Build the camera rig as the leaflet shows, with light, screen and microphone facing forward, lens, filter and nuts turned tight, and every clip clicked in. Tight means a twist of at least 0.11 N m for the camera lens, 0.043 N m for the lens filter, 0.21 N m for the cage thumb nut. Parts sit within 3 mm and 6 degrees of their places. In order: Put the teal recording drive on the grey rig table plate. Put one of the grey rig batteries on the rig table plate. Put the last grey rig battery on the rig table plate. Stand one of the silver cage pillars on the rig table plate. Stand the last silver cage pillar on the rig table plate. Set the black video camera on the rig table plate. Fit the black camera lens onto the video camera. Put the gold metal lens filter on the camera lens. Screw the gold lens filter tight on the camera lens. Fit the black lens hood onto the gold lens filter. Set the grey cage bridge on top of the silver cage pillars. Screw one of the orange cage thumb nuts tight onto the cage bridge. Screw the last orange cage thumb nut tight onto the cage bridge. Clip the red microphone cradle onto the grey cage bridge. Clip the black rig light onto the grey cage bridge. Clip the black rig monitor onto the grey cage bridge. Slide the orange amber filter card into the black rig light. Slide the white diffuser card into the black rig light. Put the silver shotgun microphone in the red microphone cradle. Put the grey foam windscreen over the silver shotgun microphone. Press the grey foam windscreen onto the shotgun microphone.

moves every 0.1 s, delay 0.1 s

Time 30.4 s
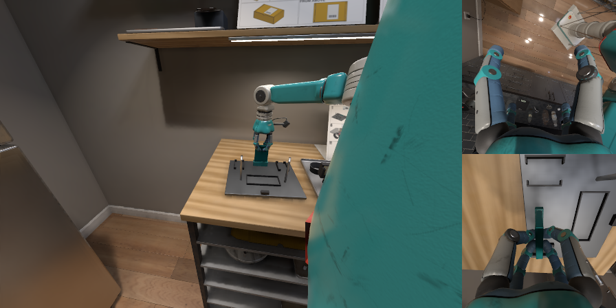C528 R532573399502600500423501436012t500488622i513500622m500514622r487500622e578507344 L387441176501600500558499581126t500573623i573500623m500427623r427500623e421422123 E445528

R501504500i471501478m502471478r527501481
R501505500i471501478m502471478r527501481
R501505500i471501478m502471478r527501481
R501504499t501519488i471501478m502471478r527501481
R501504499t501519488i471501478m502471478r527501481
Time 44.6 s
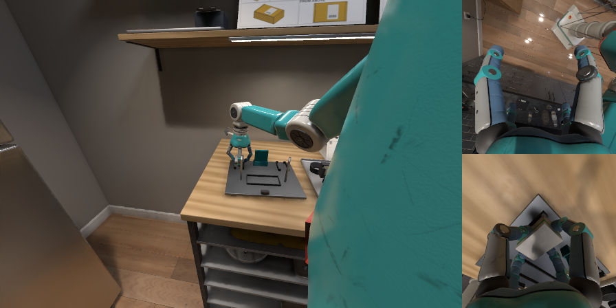C528 R509587398499600500600501491031t500477621i533500622m500521620r467500622e547528337 L387441176501600500558499581126t500573623i573500623m500427623r427500623e421422124 E445528

R501499499
hold
R501498500
hold
hold
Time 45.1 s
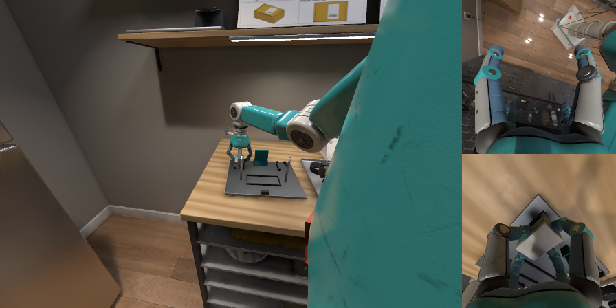C528 R509587398499600500600501491031t500477621i533500622m500521620r467500622e548529336 L387441176501600500558499581126t500573623i573500623m500427623r427500623e422422123 E445528

R501499500t500515492i471500488m500479488r529500488
Rt500499500i499500500m500499500r501500500
Rt500499500i501500500m500501500r499500500
Rt500498500i502500500m500502500r498500500
Rt500497500i503500500m500503500r498500500
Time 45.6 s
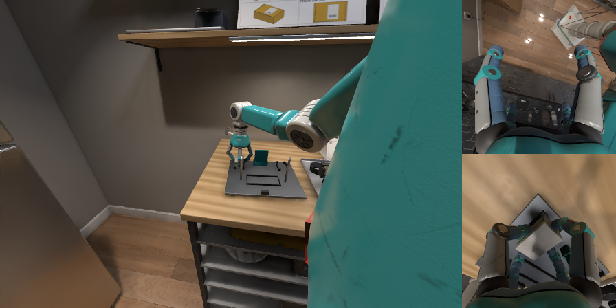C528 R509587398499600500600501491035t500474621i535500623m500523621r464500623e548529336 L387441176501600500558499581126t500573623i573500623m500427623r427500623e421422124 E445528

Rt500490501i507500500m500512501r493500500
R501499499t500485501i510500500m500517501r488500500
Rt500487501i506500500m500515501r491500500
Rt500493501i502500500m500510501r498500500
Rt500497501r503500500
